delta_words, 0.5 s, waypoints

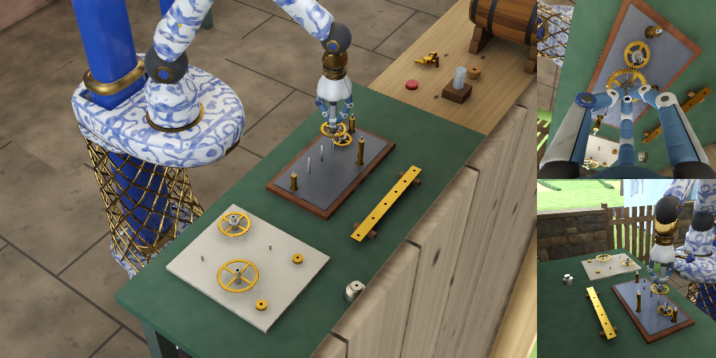R 127 1147 1373, 1 100 0, 79 0 -61, 7, tips 0 -11 146, 11 6 146, -9 6 146. Base. Camera 2094, -3 70 71, 100 4 0

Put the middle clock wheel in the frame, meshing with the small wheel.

R down 12 tipaway 0 close 7t500510495i486493492m514494492 B500500500
